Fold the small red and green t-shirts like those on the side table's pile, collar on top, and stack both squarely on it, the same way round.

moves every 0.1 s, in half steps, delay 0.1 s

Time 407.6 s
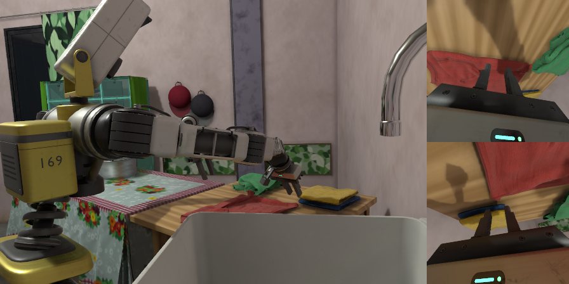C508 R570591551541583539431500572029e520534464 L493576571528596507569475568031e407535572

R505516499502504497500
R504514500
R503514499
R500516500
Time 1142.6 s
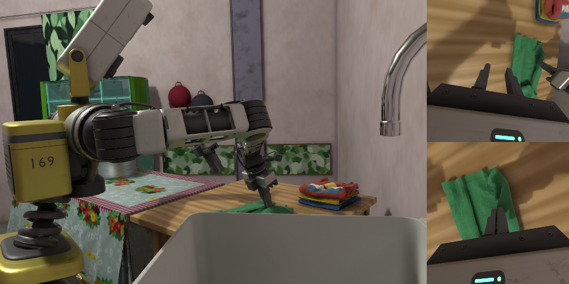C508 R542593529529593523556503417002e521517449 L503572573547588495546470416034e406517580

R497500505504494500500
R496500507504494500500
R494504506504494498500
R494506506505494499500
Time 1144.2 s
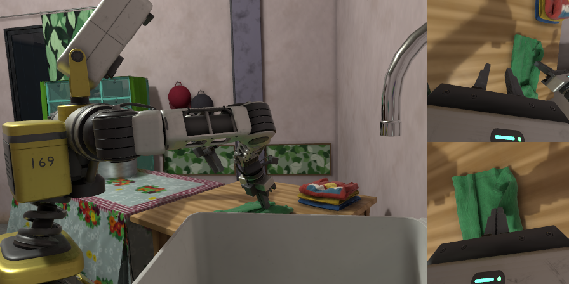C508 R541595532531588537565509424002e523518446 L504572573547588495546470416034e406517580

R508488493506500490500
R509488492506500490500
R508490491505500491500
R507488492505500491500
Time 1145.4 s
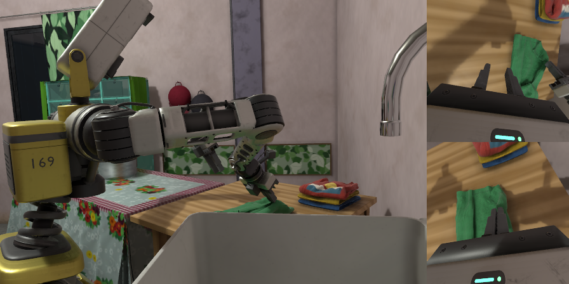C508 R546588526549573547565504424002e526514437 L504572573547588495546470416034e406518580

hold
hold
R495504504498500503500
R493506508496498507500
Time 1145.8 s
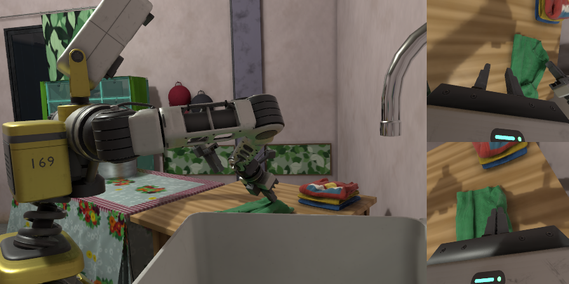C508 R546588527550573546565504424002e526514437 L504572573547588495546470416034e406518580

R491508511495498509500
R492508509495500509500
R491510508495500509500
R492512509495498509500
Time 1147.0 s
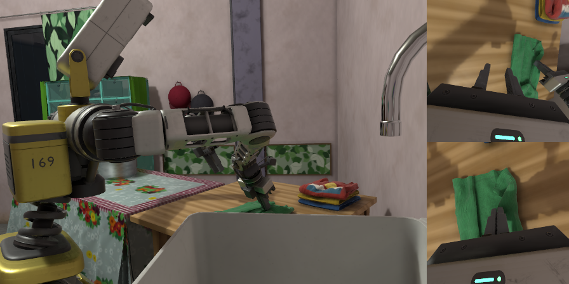C508 R541597532535585539565508424002e523518445 L504572573547588495546470416034e406518580

R494514506499500506500
R496512502499498506510
R499506502498498503507e498500508
R499504502499500502505e497494505
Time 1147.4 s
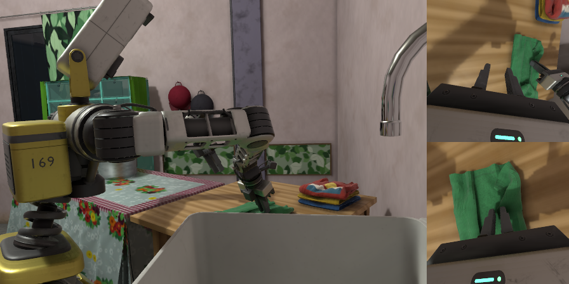C508 R540600533531587538565510424010e522521447 L504572573547588495546470416034e406518580

hold
R500498500
R500492500
R502482501
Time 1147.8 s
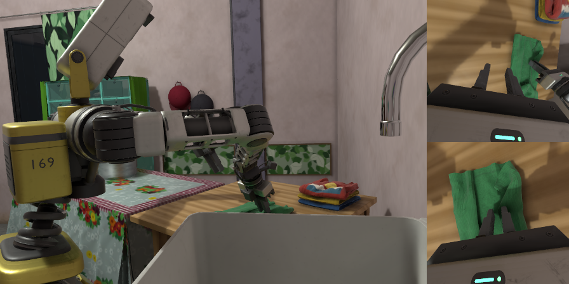C508 R540600533531587538565510424017e522520448 L504572573547588495546470416034e406518580

R503470502
R503464502
R505464503
R506472501
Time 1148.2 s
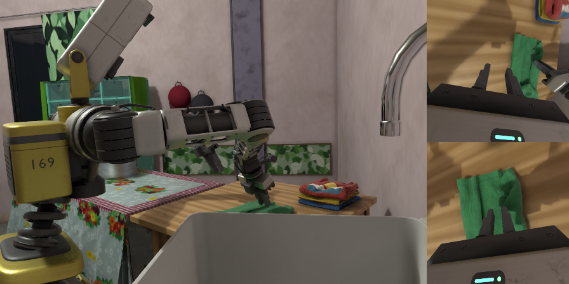C508 R540593534531587538565510424017e522517447 L504572573547588495546470416034e406518580

R509482501498500499500
R511488502497500498500
R513492501495500497500
R517494498
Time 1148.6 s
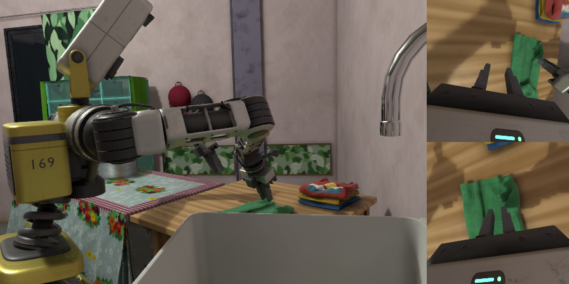C508 R543589534532588536565507424017e522515447 L503572573547588495546470416034e406518580

R520496498498500496500
R518498497498500496500
R510500499
R504500500
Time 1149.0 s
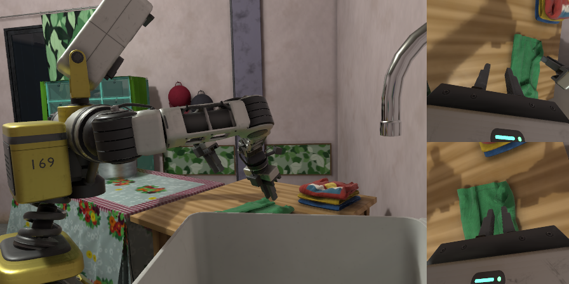C508 R546588534534588534565505424017e522515447 L504572573547588495546470416034e406518580

hold
hold
R493492484498490503500 L493500489499488502500
R486484469495480504504 L483500477495478504500
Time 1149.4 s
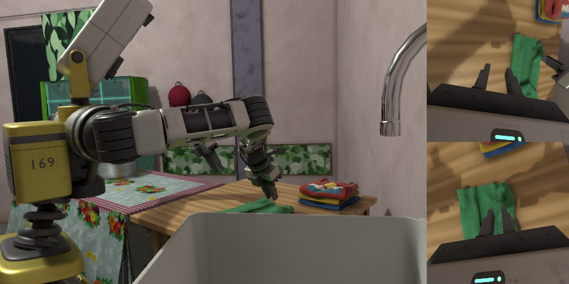C508 R546588533533588534566505425017e522515448 L503572573547588495547470417034e406518580

R486480464497476505500 L481500473495474504500
R485482466496474507504 L481500473497474505500
R485484466494474506500 L484500472497474505500
R483484465494476506500 L484500472495474504503
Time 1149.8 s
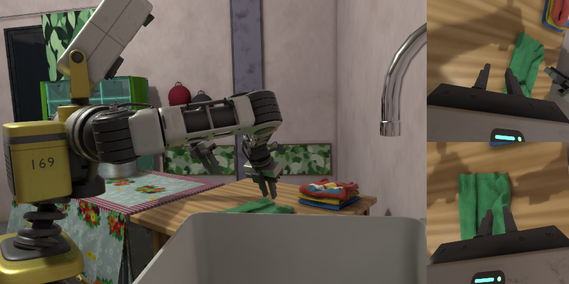C508 R543584526523590537578506438023e525512438 L499572567544590502563470428034e404516581

R482486467496476507500 L484502472495474504500
R482488467496476507504 L484500472495472504500
R481488468496476507500 L485500470495474504500
R483488469494476506500 L485500470495474504500
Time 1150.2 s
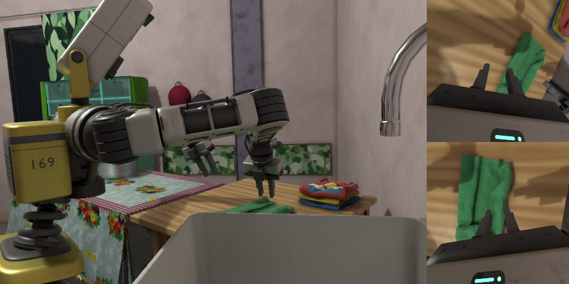C508 R539581519512592537588508453027e527511430 L496572561541591507577470443037e405515581

R482492471494476506500 L485500470496474507500e516488496
R479492472496476507504 L485500470496474507500e516486496
R479494469495476509500 L485500470495474504500
R479496472494476506500 L486500471495474504500
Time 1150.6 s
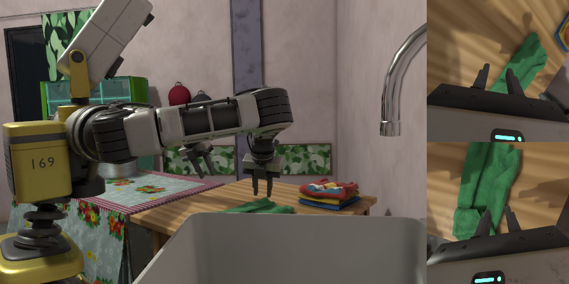C508 R535579512501594535595511469031e528511424 L492572555535593512587472460037e408513580

R478498474494476506500 L486500471495474504500
R477498475496476507504 L487500470495474504503
R477498475497476501500 L487500470497474505500
R477500475499476495500 L486502469495474504500
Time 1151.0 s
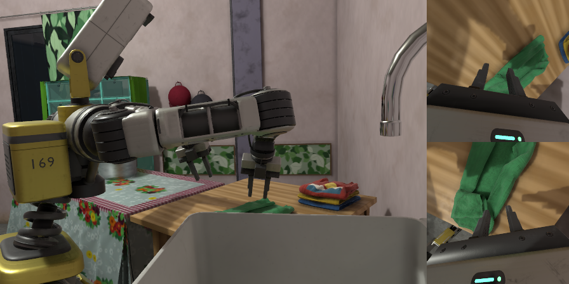C508 R530578506491594531598514487035e528511419 L489572548530594515594474479040e412512579

R476500477500474493500 L486502469491474504500
R476500477500474493500e499490478 L487502470486476504500
R476500477501476491500 L488504468485476503500
R474502478500476493503 L488506468485476503500
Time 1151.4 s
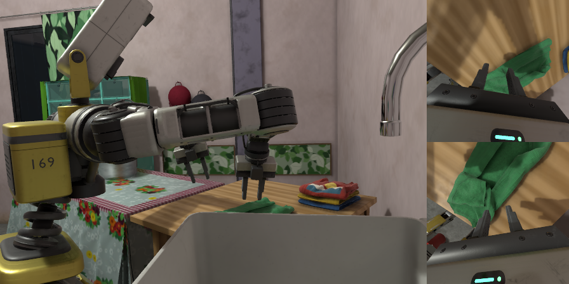C508 R525578501490595529599508506035e528511415 L486572542524596514597476500040e415512577

R475502479501476494500 L490508469485476503500
R475504479501476494500 L490510469485476503503
R475504479500476493500 L489512466485476503500e509502496
R474504481500474493503 L492514465486476504500e511506497
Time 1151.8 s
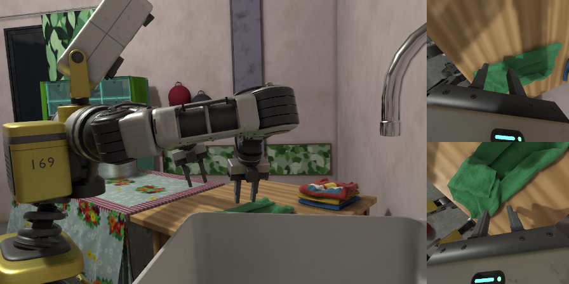C508 R518579496491596528597502526038e528510411 L484575534520598506595479523043e417514577

R474504481501474491500 L491514467486474504500e512508495
R473506480500476493500 L491516467485474503500e509514496
R472508481500476493500 L492516465485476503500
R471508483500476493500 L492518465485476503500
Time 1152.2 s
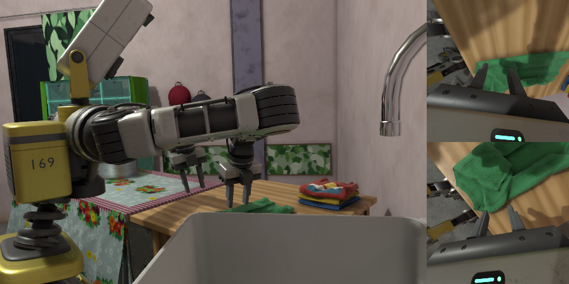C508 R513580492491596526591497542041e527510409 L482578527517598499590484540043e419516576

R471510483500474493500 L492518465486476501500
R472510484500474493504 L493518464486476501500
R472510484502476492500 L495518465485476503500
R472510484501478494500 L496518467485478503500
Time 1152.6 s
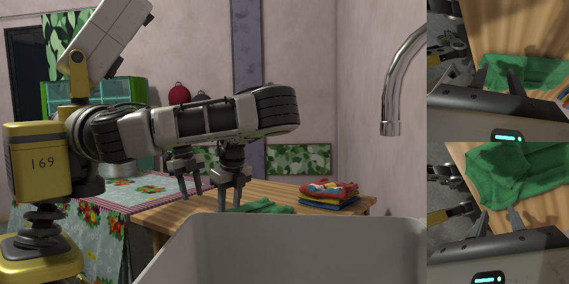C508 R507582489492597525581492558045e527510407 L481582520517598492581491558043e421520576

R482508492500486496500 L496510479492486502500
hold
L500500500
hold
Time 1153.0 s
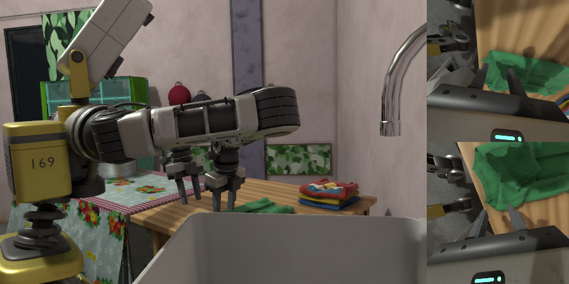C508 R504583487493597525575489565045e527511407 L480583516516598488576495565043e422523575

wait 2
R498512499497500501500 L499512497500500500503
R497524498496500502500 L498526492
R497530498 L497530489502500501500
R496528500497500501500 L497528489
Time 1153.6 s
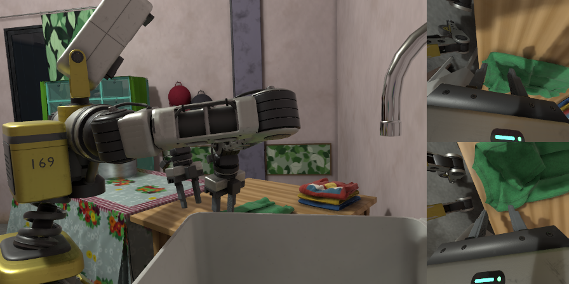C508 R503587487492597523576491565045e528512408 L480587515516598488576495565046e422524575

R496526500496500502500e502506513 L496526491502500501500
R497524501e501502514 L497526494
R498522499497500501500e501508510 L500522493502500501500
R498522499497500501500e501510510 L500520496
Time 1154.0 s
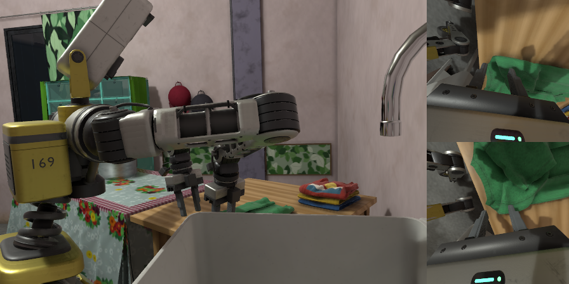C508 R503592487490597521576493565045e528513410 L479592513516598489576495565046e424527573

R498522499 L499522497
R497518501 L500520500
R498518499 L498518499
R500518500 L501518498
